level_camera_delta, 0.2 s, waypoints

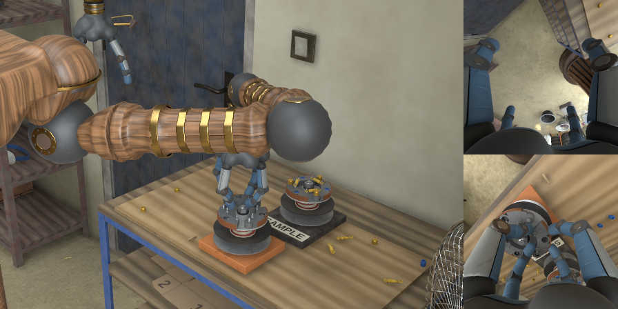R 38 759 1346, -2 100 1, 62 1 78, 49, tips 0 -33 179, 33 0 178, 1 36 178, -28 -1 177. L -386 587 1787, 0 100 0, 87 0 -50, 195, tips 0 110 179, 110 0 179, 0 -110 179, -110 0 179. Camera 900, 1 43 90, 100 -2 0

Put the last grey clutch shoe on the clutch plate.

R499502500500500500486t501508497i489498495m501487495r500503500 L499500500500499500500
